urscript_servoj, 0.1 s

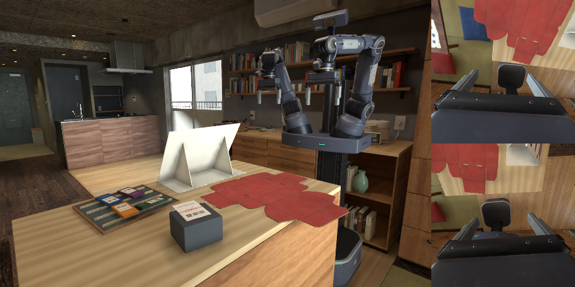R joints -20 16 2 92 -19 81 27, 423 -142 1172, 0 0 -100, 0 -100 0, 110. L joints -14 29 -1 71 -19 85 15, 521 184 1172, 0 0 -100, 0 -100 0, 110. Torso joints 579. Base. Camera 1550 608 1206, -68 -71 -19, -72 70 -2
servoj([-0.3558, 0.2791, 0.0429, 1.6018, -0.3377, 1.4108, 0.4775]) # right
rq_move(0) # right
servoj([-0.2397, 0.5034, -0.0193, 1.2319, -0.3330, 1.4910, 0.2634]) # left
rq_move(0) # left
set_torso([0.579])
set_base([0.000, 0.000, 0.0000])

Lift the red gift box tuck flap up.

servoj([-0.3573, 0.2801, 0.0434, 1.6005, -0.3384, 1.4121, 0.4794]) # right
servoj([-0.2382, 0.5031, -0.0194, 1.2313, -0.3324, 1.4913, 0.2616]) # left
set_base([-0.005, 0.034, -0.0505])
